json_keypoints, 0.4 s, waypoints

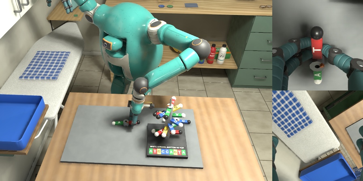R 313 -201 459, 0 0 -100, 0 100 0, 126, tips 0 -75 146, 12 74 147, -12 74 147. L 429 332 31, 9 -14 -99, 83 56 0, 12, tips 0 14 145, 12 -16 146, -12 -14 146. Base. Camera 1139 822 949, -64 -43 -64, -56 83 0
{"right": {"points": [312.8, -201.1, 578.7, 313.0, -274.1, 458.7, 312.9, -128.0, 458.7], "thumb": [0.0, -74.9, 145.6], "index": [11.5, 73.6, 146.7], "middle": [-11.5, 73.6, 146.7]}, "left": {"points": [418.5, 347.9, 149.2, 442.1, 340.6, 30.7, 415.7, 322.7, 30.8], "thumb": [0.0, 13.8, 145.0], "index": [11.5, -16.0, 146.4], "middle": [-11.5, -14.4, 146.5]}, "base": [0.0, 0.0, 0.000]}

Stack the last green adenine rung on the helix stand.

{"right": {"points": [312.6, -201.0, 579.0, 312.9, -274.0, 459.0, 312.8, -127.9, 459.0]}, "left": {"points": [417.6, 354.0, 194.0, 436.6, 343.4, 75.5, 419.9, 332.1, 75.6], "thumb": [0.0, 0.0, 138.7], "index": [11.5, -5.5, 142.4], "middle": [-11.5, -2.2, 141.9]}}
